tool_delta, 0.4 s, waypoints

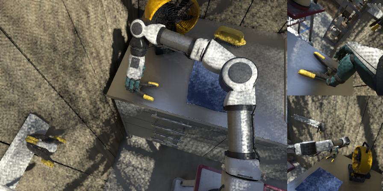R -46 744 453, -1 100 0, -31 -1 -95, 72, tips 15 3 124, 21 90 126, 4 90 125, -13 90 122. Camera 810, -3 89 46, 100 3 0

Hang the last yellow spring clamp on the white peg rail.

R501499549501501500499t500500500i500500500m500501500r500500500
